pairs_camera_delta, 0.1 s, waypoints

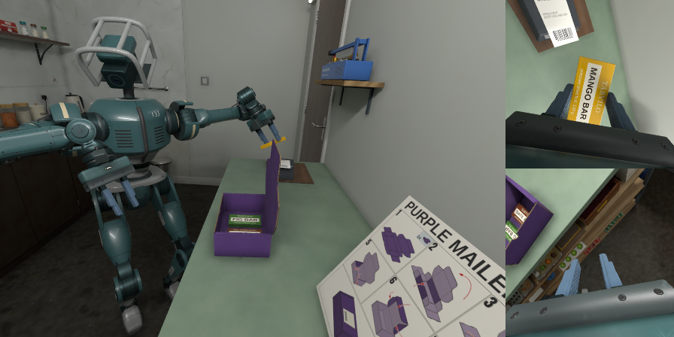R -330 99 606, 40 90 16, -59 39 -71, 34. L 82 -117 977, 52 82 24, 67 -22 -71, 56. Base. Camera 469, 5 -93 -36

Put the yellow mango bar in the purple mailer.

R: position x=-1 y=+0 z=+0 rotation rx=+0.0 ry=+0.0 rz=-0.1 | L: position x=-62 y=+30 z=-56 rotation rx=+4.1 ry=+8.1 rz=+3.0 grip=-3 | base forward=+0 left=+1 turn_left=-0.1
